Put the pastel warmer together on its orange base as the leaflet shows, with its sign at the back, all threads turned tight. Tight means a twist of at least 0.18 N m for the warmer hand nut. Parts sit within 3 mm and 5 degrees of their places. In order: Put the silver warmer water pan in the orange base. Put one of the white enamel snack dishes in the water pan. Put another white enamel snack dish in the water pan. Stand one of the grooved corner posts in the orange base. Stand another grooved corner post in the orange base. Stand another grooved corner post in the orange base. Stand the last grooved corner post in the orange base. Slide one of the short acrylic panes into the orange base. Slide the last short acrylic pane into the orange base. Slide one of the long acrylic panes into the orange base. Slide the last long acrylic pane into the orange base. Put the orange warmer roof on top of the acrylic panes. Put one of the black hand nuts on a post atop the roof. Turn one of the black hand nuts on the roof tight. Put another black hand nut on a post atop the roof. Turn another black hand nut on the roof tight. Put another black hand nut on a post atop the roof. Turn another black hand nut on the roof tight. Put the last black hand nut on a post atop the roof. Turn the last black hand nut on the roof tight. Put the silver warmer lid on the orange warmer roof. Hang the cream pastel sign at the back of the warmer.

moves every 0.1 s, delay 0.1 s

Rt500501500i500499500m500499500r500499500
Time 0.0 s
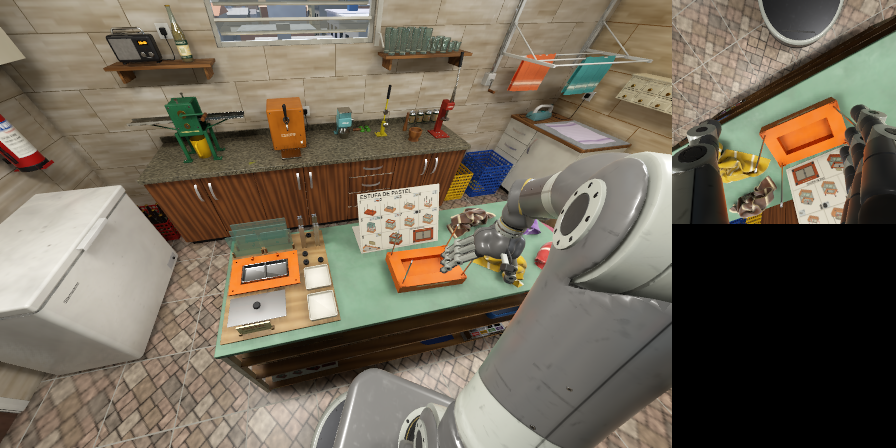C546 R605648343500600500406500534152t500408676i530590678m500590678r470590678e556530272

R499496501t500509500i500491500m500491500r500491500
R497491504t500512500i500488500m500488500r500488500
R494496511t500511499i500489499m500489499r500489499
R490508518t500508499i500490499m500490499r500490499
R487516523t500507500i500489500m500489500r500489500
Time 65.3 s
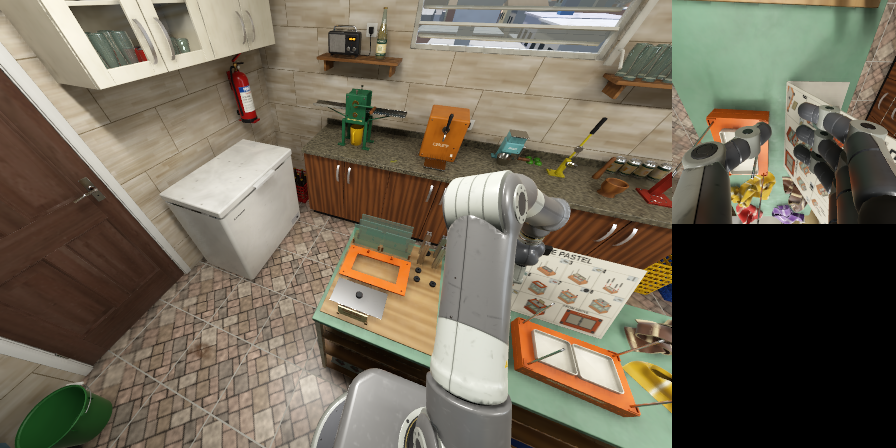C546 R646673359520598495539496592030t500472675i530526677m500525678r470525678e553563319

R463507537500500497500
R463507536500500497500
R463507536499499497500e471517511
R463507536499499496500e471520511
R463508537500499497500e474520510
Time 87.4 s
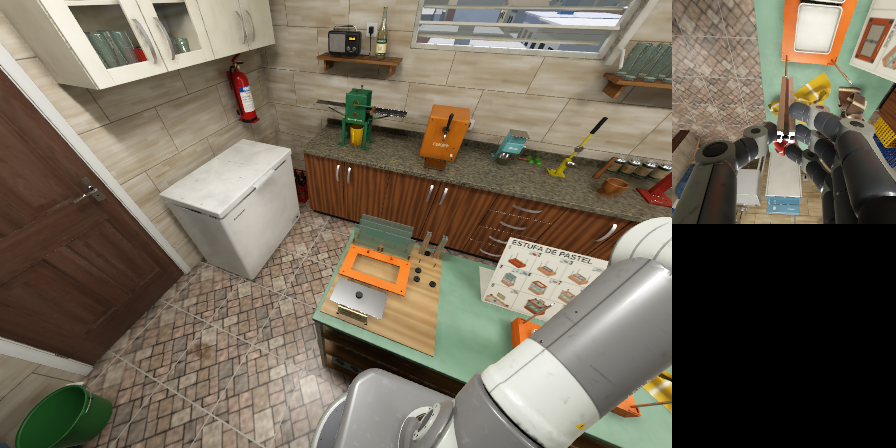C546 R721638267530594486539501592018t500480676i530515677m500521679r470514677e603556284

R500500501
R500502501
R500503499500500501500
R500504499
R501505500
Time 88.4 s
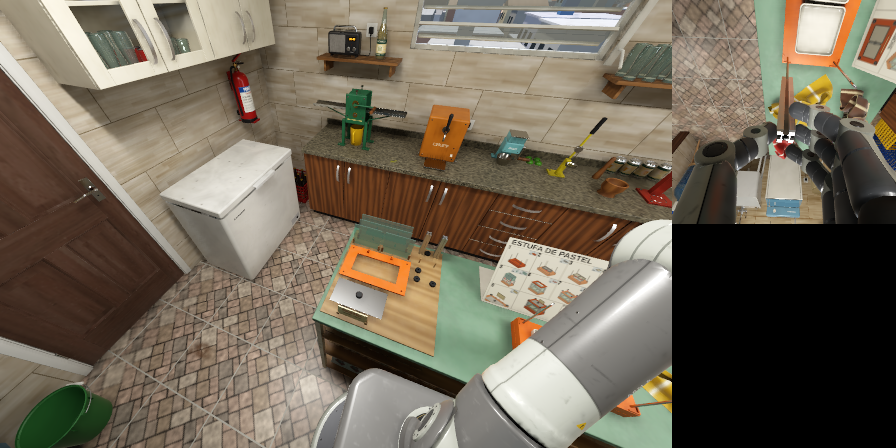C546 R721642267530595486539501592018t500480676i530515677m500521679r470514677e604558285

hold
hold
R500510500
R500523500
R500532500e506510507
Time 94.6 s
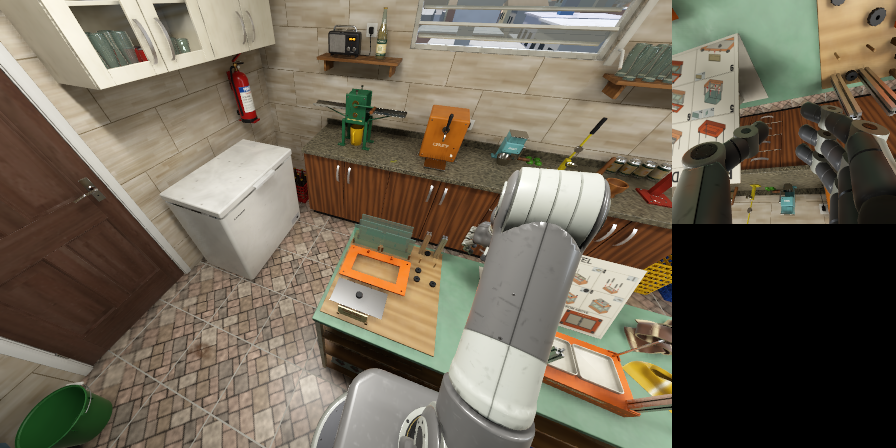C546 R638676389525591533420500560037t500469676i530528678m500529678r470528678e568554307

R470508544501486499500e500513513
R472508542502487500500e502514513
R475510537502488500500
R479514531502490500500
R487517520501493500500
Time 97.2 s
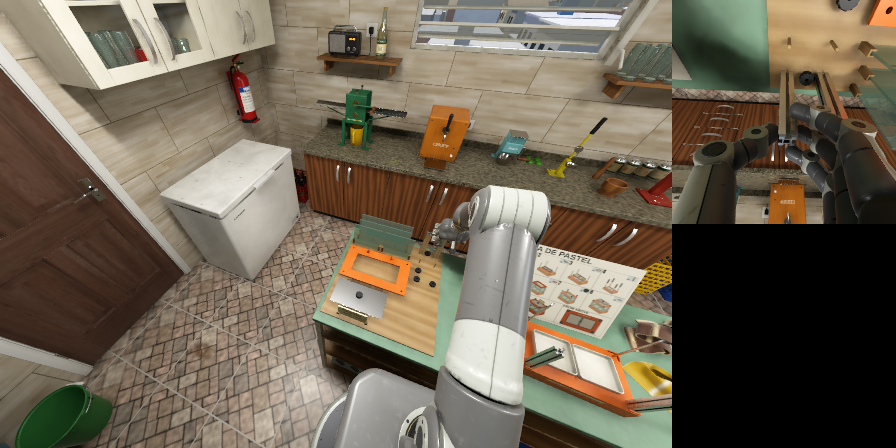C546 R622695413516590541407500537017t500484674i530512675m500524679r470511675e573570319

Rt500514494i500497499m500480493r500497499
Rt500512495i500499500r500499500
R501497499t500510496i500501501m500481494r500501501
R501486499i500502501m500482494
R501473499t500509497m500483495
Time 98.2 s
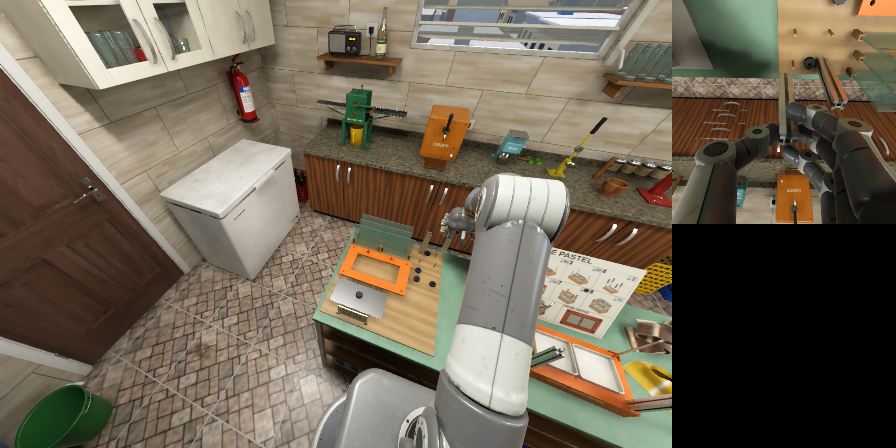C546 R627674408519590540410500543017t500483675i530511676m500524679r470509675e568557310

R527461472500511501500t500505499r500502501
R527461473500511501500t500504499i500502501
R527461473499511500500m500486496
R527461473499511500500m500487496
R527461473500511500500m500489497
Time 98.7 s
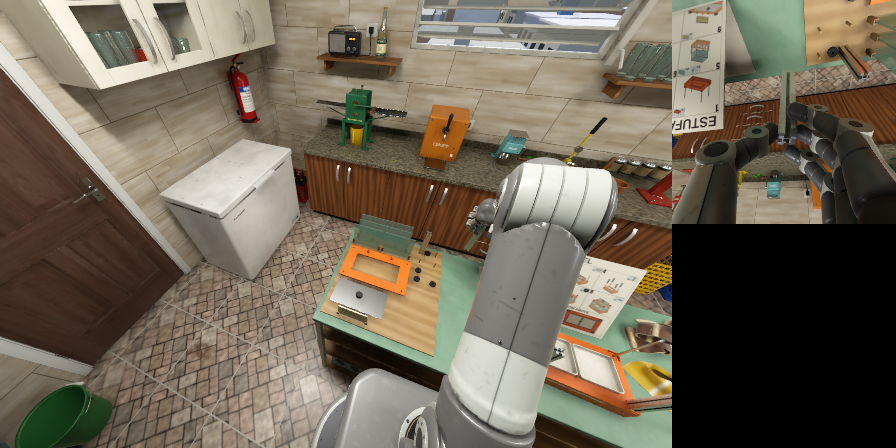C546 R642652393526590536420499560017t500482676i530513677m500523679r470511677e566547300

R527461474500511500500t500504499m500490497r500501500
R526464474499511500500t500503499i500501500e495492491
R524473476499510500500m500491497e497495495
R524483476500510500500i500502501r500501501e501497496
R530492471500512500500t500503499r500501501
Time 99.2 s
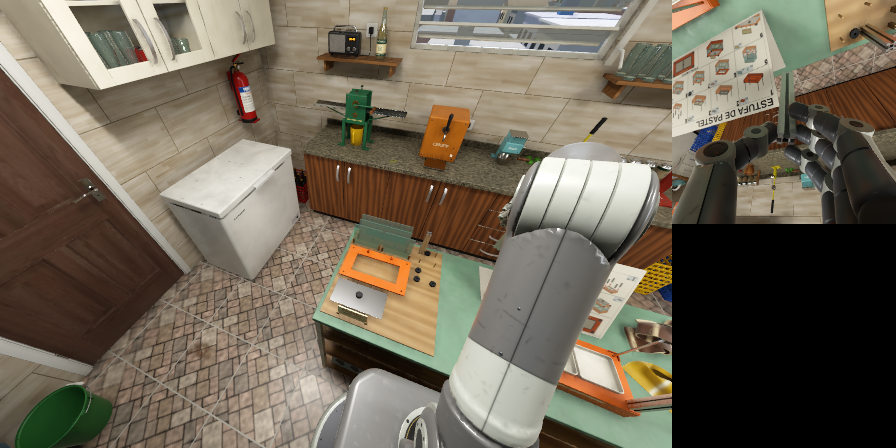C546 R657635379532590530434499575018t500481676i530514677m500522679r470512677e565543294

R536498465500514500500m500490497
R538501463500515500500m500492498
R538502462500515500500
R538502462500515500500
R538502462500516500500r500501500
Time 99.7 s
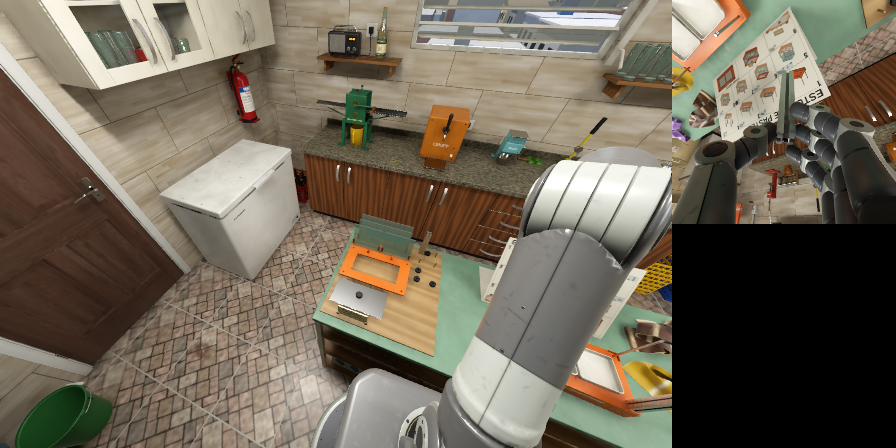C546 R677634359539590521456498590018t500480676i530515678m500522679r470513678e571544294

R538501463500516500500m500493498
R538501463500515500500t500503499e515511507
R538501461500515500500
R538501462500515499500
R539501462500515499500
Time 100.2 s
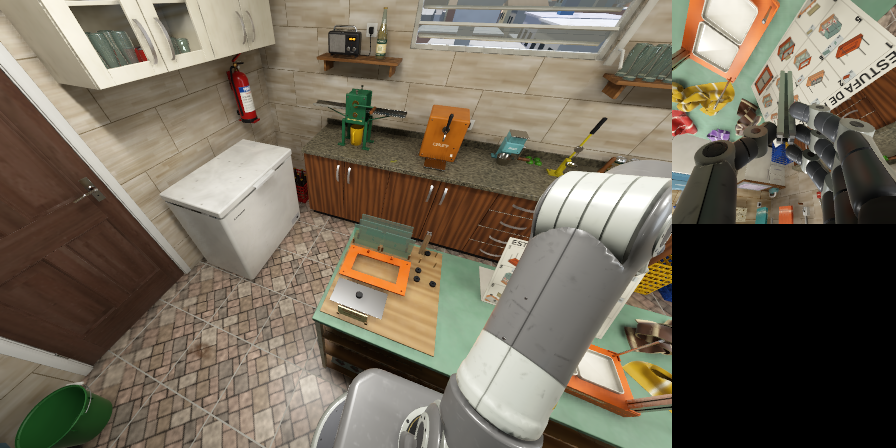C546 R698635338542590509485497599018t500480676i530515678m500522679r470514678e580550296

R539502462500515500500
R539501462500515500500
R538501462500515499500
R538501463500515499500
R537501463500515499500
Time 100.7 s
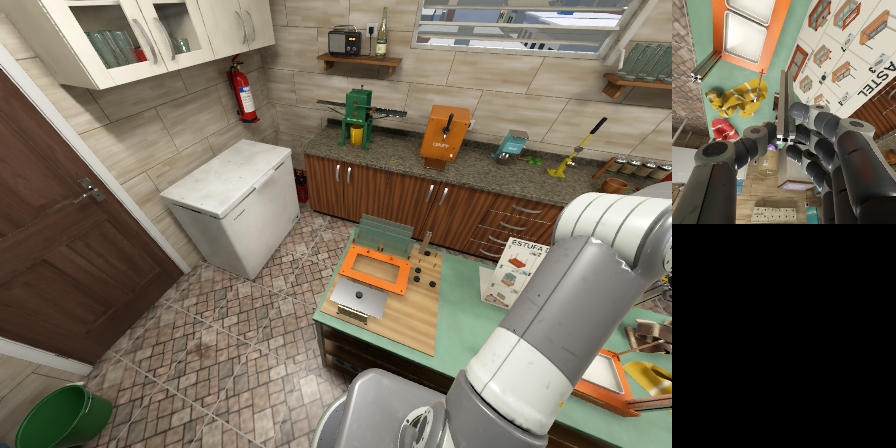C546 R719636317543590496514497599018t500480676i530515678m500522679r470514678e596560297

R536501465500514499500e531526496
R531502470500512499500e529525495
R522504479500509500500e522519494
R514504486501506499500e514512496
R506503493
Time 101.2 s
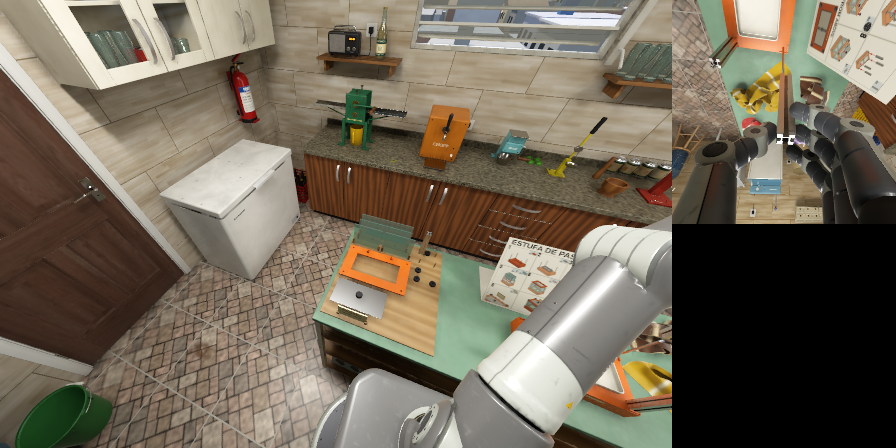C546 R735638302541590487536497593018t500480676i530515678m500522679r470514678e610572294

R501501498
hold
hold
R501498502499502502500
R501498503498504504500
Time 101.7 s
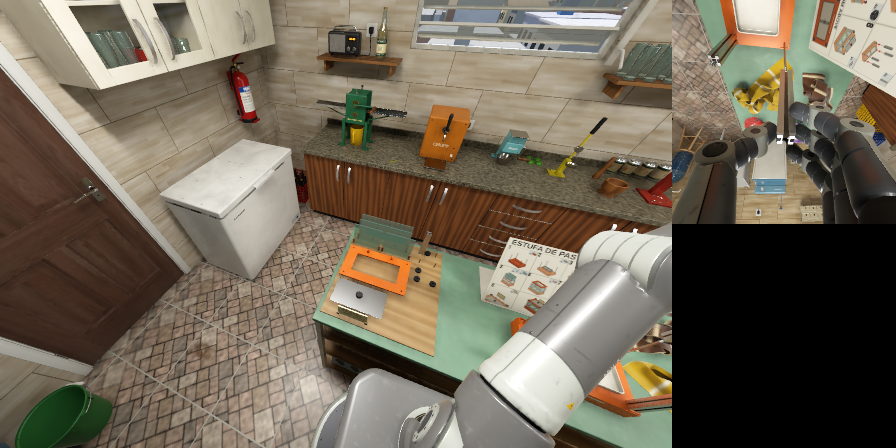C546 R737638301542590487537497593018t500480676i530515678m500522679r470514678e611573294

hold
R500500501
hold
hold
hold
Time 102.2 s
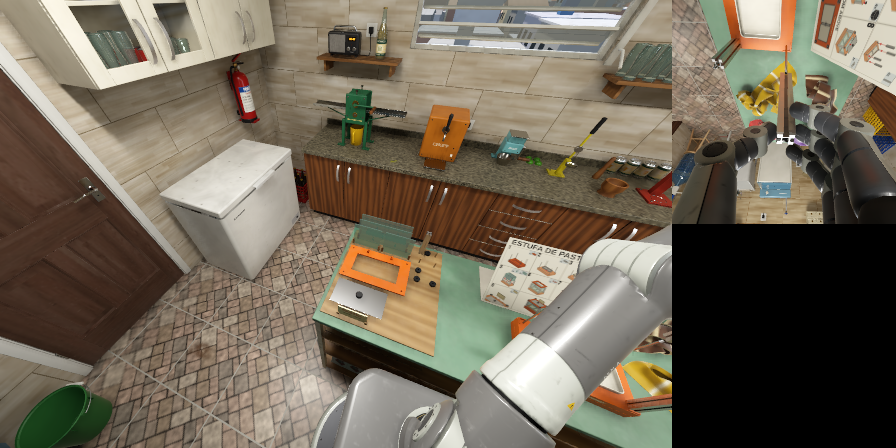C546 R737638301538591484540499592018t500480676i530515678m500522679r470514678e614576293

R500502500501500500500
R499504500
R499505500
R499505500
R499505500
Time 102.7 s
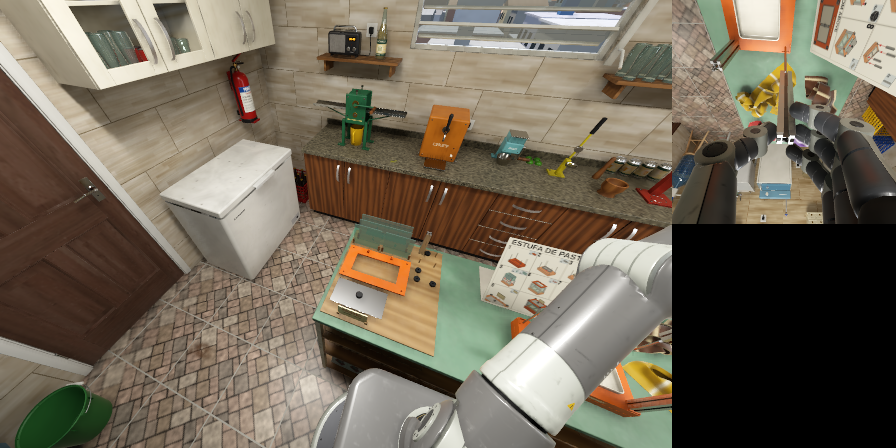C546 R737640301538591485540499592018t500480676i530515678m500522679r470514678e613576294

R499504500
R500504500
R500503500
hold
hold
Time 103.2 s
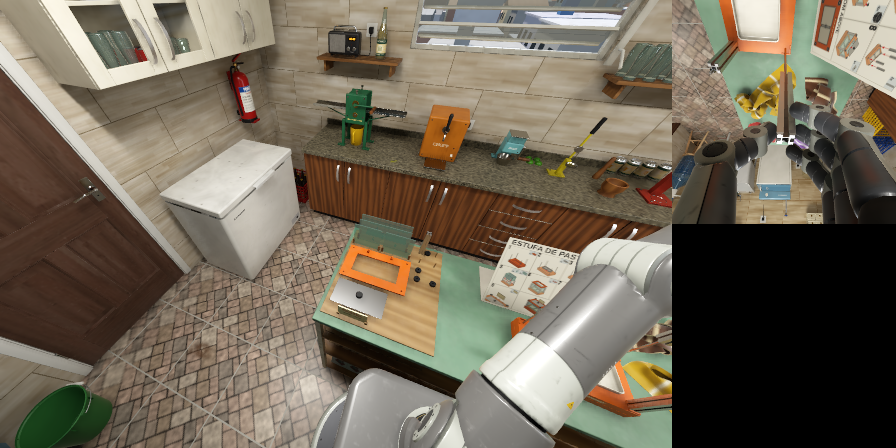C546 R737642301538591485540499592018t500480676i530515678m500522679r470514678e613576294

hold
hold
R500510500
R500522500
R500532500
R499536501
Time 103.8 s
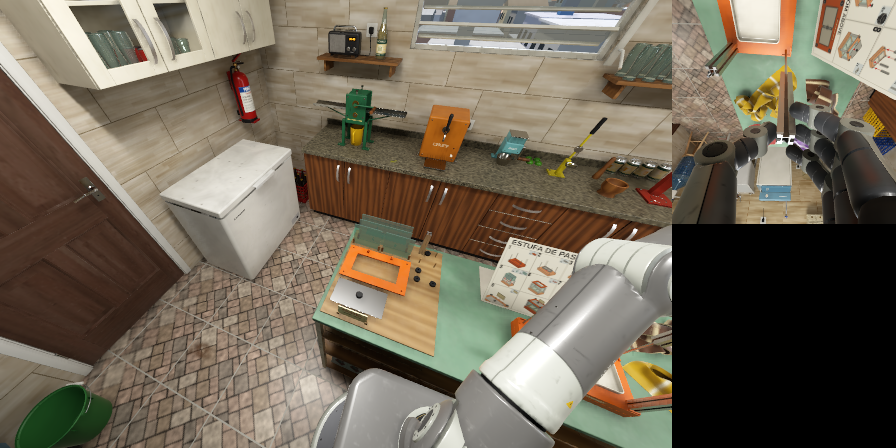C546 R737649301538591485540499592018t500480676i530515678m500522679r470514678e613579295

R499538500
R499538500
R500538500
R500538500
R500534500e504515505
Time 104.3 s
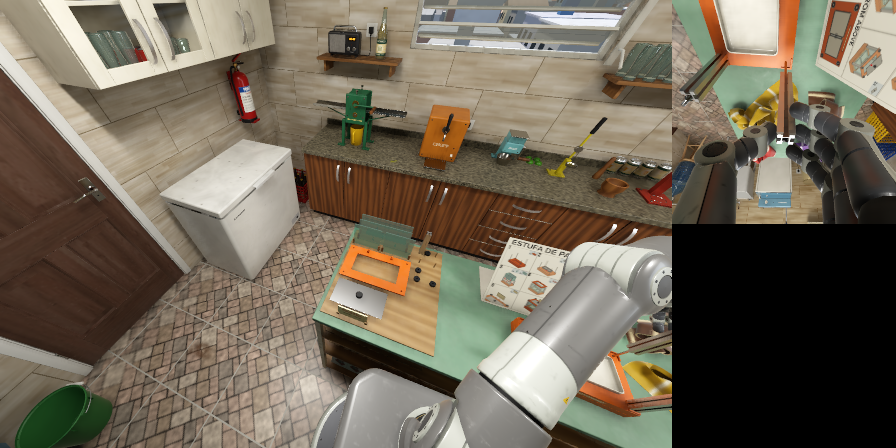C546 R737670301538591485540499592018t500480676i530515678m500522679r470514678e615586298

R499529500e503513505
R499522500e502509503
R499514500e503507502
R499506500e502502500
Re500500501
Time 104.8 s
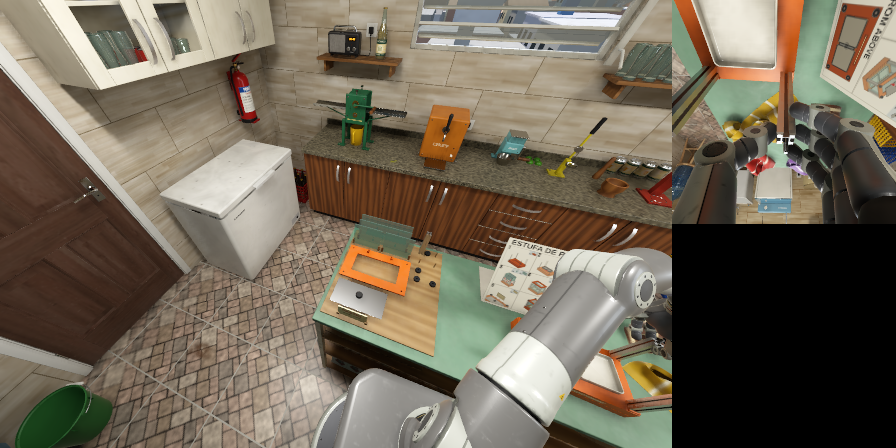C546 R737683301538591485540499592018t500480676i530515678m500522679r470514678e617591299

hold
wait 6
R499500501t500502500m500496499
Rt500499500m500499500
Rt500498500i500502500m500502500r500502500
R500500500t500497500i500503500m500503500r500503500
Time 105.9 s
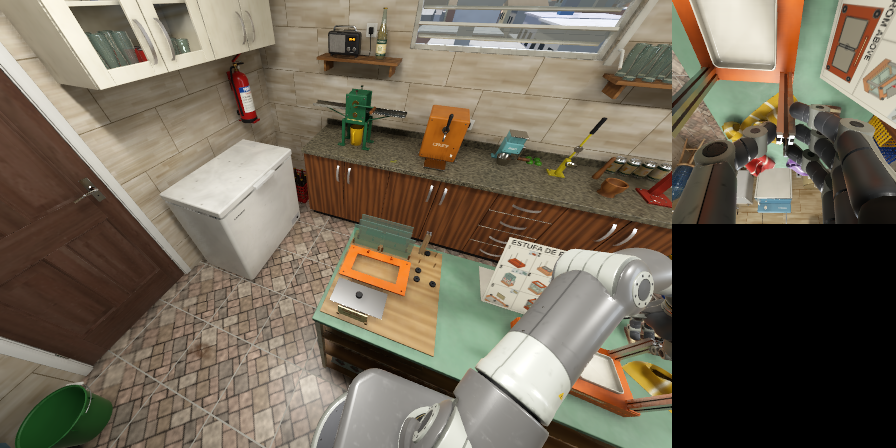C546 R736683302538591485540499592020t500479677i530515678m500522679r470514678e616591300

Rt500496500i500505500m500504500r500505500
Rt500493499i500509500m500507499r500510500
Rt500492499i500511500r500511500
Rm500503499r500509500
hold
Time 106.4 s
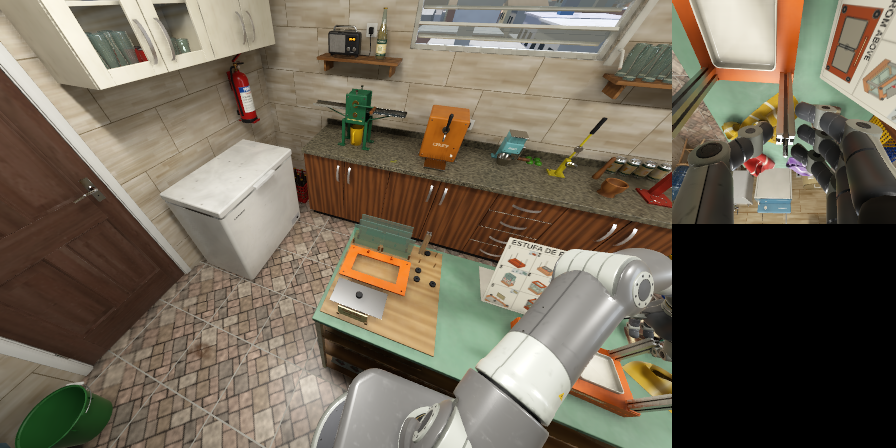C546 R737683301538591485540499592034t500472676i530525678m500529679r470525678e616591300

hold
hold
hold
R500487500
R499473501500499501500
R494465504500498501500
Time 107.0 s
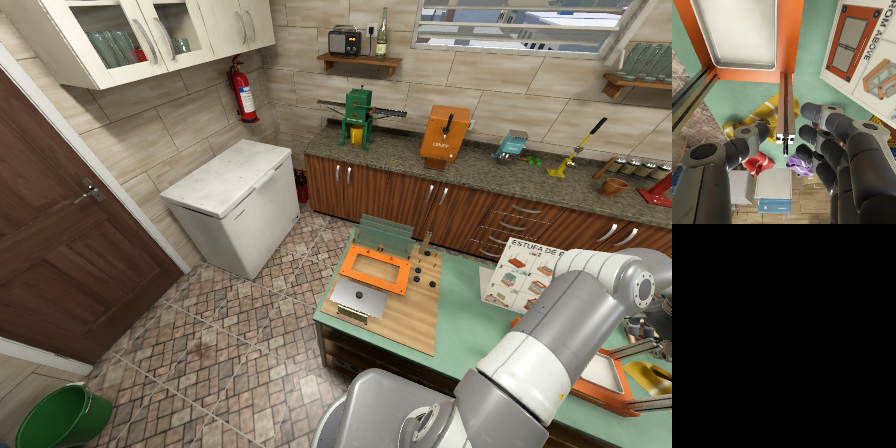C546 R736680301538591485539499592037t500469676i530528678m500529678r470528678e615588299

R489466509500497500500
R479475519500493500500
R469486528500489501500
R462492533500487501500e470474512
R460494535500487501500
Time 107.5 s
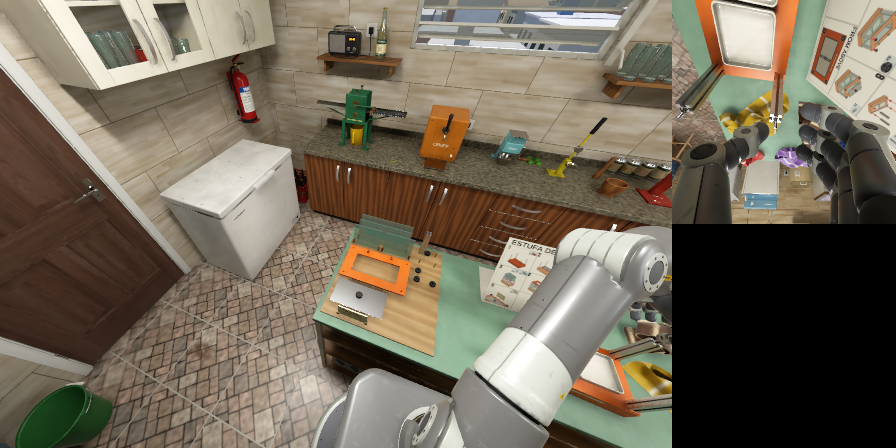C546 R726666311539591491526498596037t500469676i530528678m500529678r470528678e603573302

R460495536500487501500
R460495536500486501500
R460496535499486501500
R460495536499486501500
R459495537500486502500
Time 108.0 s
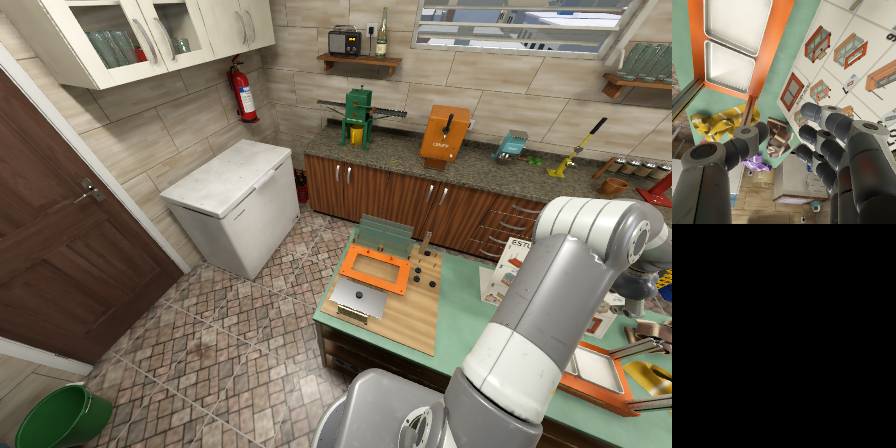C546 R703664331540592501500499600037t500469676i530528678m500529678r470528678e587561304

R460495536500486502500
R460496536500486501500e477488501
R460496536500486501500
R459495537499486501500
R460495536499486501500
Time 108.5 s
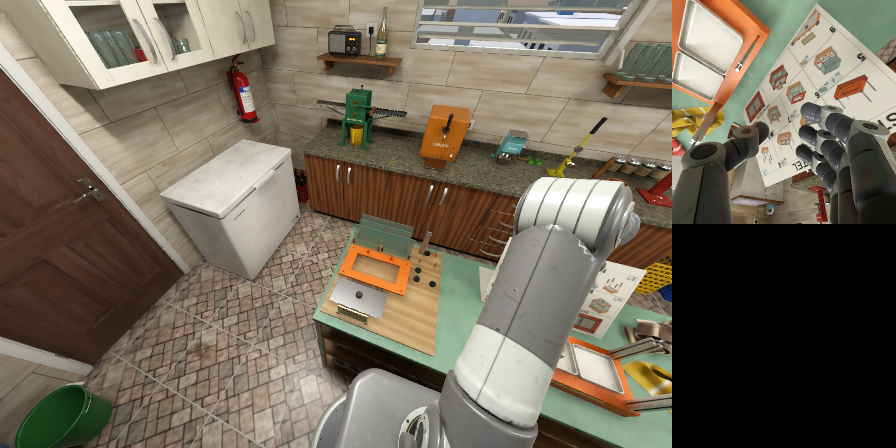C546 R681661351537592511473499596037t500469676i530528678m500529678r470528678e575553303

R461496536500486501500
R461496535500486501500
R460498536500486501500
R461501536500486501500e487499504
R461508536500486501500
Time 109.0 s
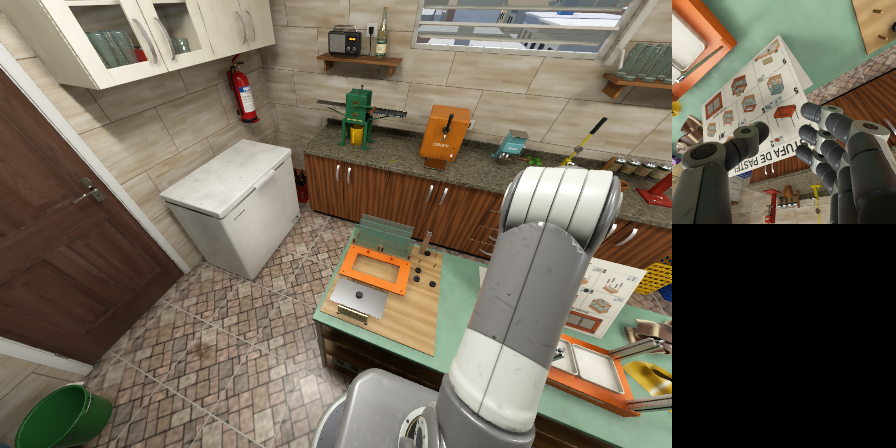C546 R659659372532593520448500586037t500469676i530528678m500529678r470528678e567550303

R461514535499487501500
R462516535500487501500
R462516535500486501500
R463516534500486500500
R462516534500487500500
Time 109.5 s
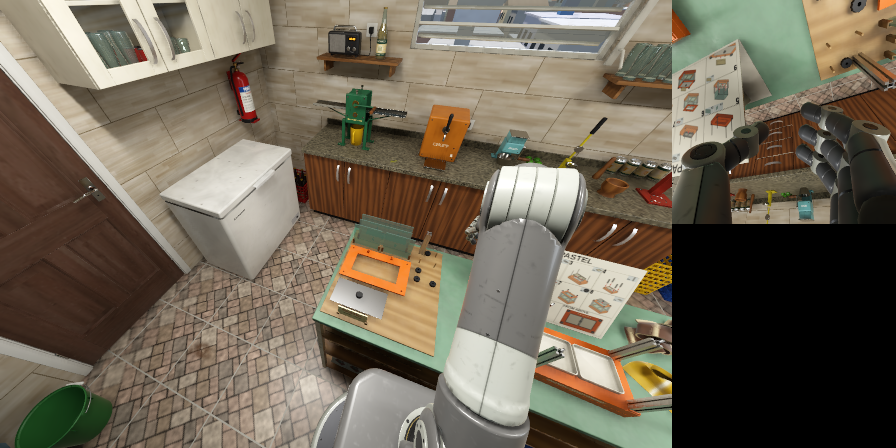C546 R637667391525593526428500569037t500469676i530528678m500529678r470528678e564554309

R461517534500487501500
R462516534500486501500
R463516535500486500500e494515515
R463516535500487500500e493517517
R466518531500488501500e496518515
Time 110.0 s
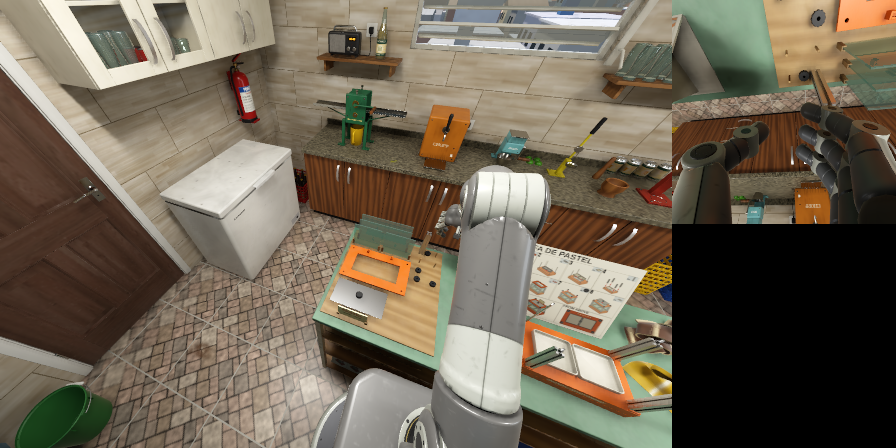C546 R616676410517594530413500549037t500469676i530528678m500529678r470528678e560562317

R472519525500490501500
R483519515500494500500
R492517508501497500500
R496511503
hold
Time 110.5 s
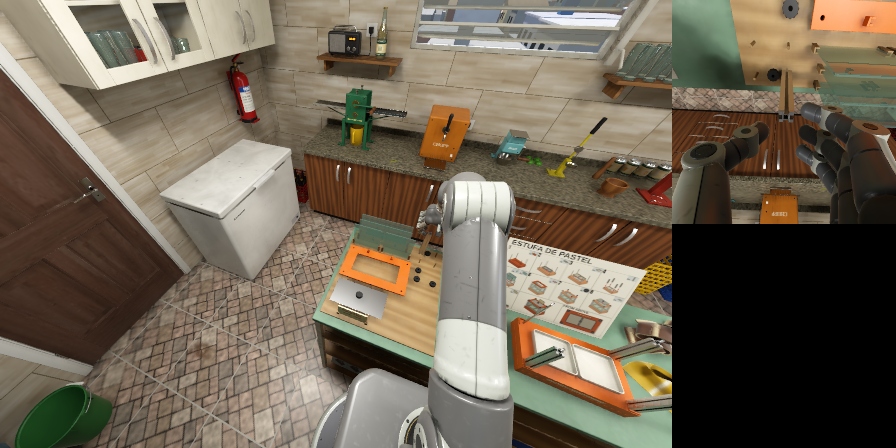C546 R605686420513594531407500537037t500469676i530528678m500529678r470528678e560569322

R501499499
hold
hold
hold
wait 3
R502511500500499500500
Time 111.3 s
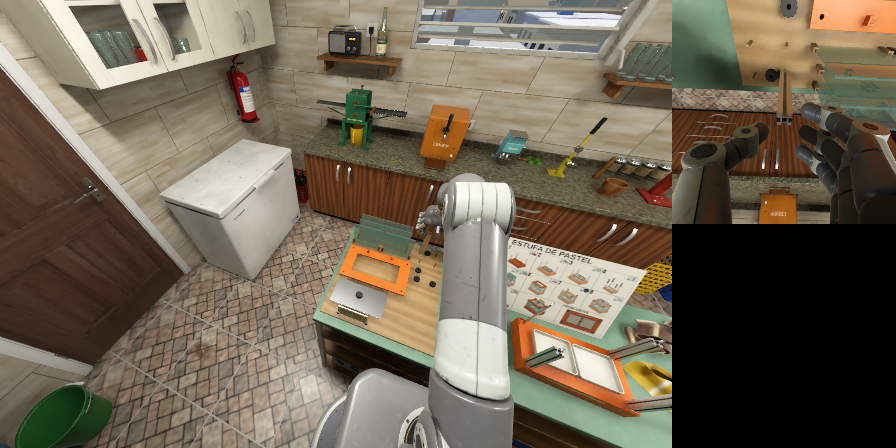C546 R605686420512594532407500537037t500469676i530528678m500529678r470528678e560569322

R503520500
R503522500
R501516500500500499500
R500508500
R499502500
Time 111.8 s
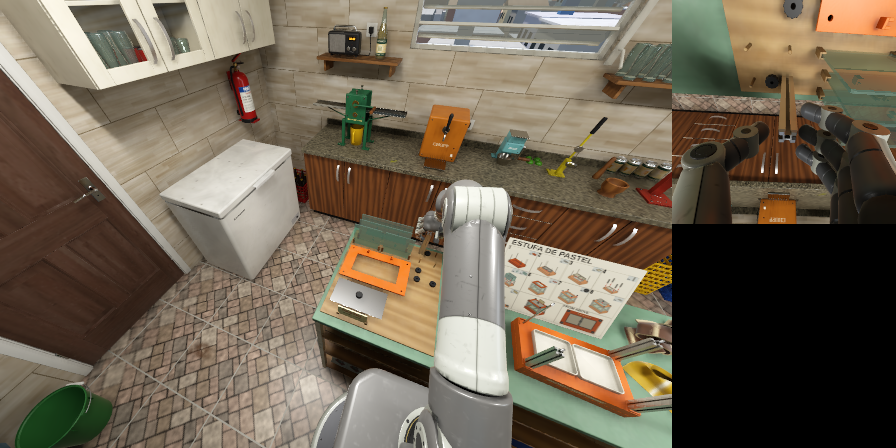C546 R606695420513594532407500536037t500469676i530528678m500529678r470528678e562574324

hold
Rt500504500i500497501m500495500r500497501
Rt500512500i500489501m500487500r500489501
Ri500489500r500489500
Rt500503499i500498499m500498499r500498499
